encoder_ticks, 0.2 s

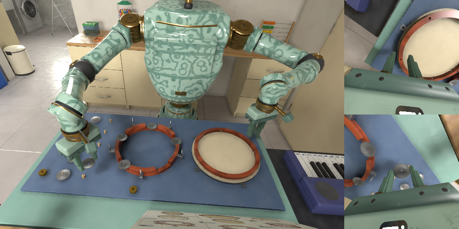R joints 76 32 -53 65 103 -124 5, 624 -295 97, 1 0 -100, 88 -48 1, 41. L joints 76 65 -73 120 113 -110 115, 430 295 97, 0 1 -100, 42 -91 0, 32. Torso joints 255. Base. Camera 991 -29 603, -78 -1 -62, -5 100 5
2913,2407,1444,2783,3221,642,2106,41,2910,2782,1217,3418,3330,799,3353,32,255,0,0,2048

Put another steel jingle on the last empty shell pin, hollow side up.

2913,2366,1415,2838,3247,615,2139,31,2910,2783,1218,3419,3330,799,3354,32,255,0,0,2048
